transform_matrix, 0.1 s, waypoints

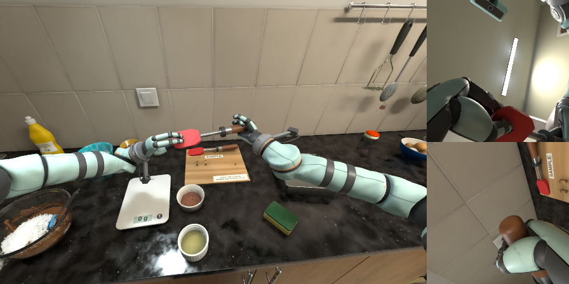R 572 -129 332, 56 43 71, 64 32 -70, 0, tips 10 53 91, 18 34 60, 4 31 58. L 505 46 286, 21 -98 5, 52 7 -85, 0, tips 13 -31 104, 18 -43 105, 4 -43 104. Base. Head -6 33. Camera 108 -9 565, 80 -8 -59, -10 -100 0
right matrix: 0.524 0.643 0.558 0.572 -0.846 0.319 0.428 -0.129 0.097 -0.696 0.711 0.332; gripper: 0.000; thumb: 0.010 0.053 0.091; index: 0.018 0.034 0.060; middle: 0.004 0.031 0.058
left matrix: -0.826 0.522 0.212 0.505 -0.204 0.073 -0.976 0.046 -0.525 -0.850 0.046 0.286; gripper: 0.000; thumb: 0.013 -0.031 0.104; index: 0.018 -0.043 0.105; middle: 0.004 -0.043 0.104
base: 0.000 0.000 0.000
head: -0.098 0.580

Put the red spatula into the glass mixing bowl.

right matrix: 0.526 0.639 0.560 0.572 -0.845 0.324 0.425 -0.128 0.090 -0.697 0.711 0.333; thumb: 0.013 0.075 0.071; index: 0.017 0.033 0.055; middle: 0.004 0.032 0.056
left matrix: -0.146 0.966 0.212 0.506 -0.075 0.203 -0.976 0.046 -0.986 -0.159 0.042 0.286; thumb: 0.018 -0.067 0.081; index: 0.016 -0.018 0.088; middle: 0.004 -0.030 0.097
base: 0.000 -0.001 0.000
head: -0.081 0.577
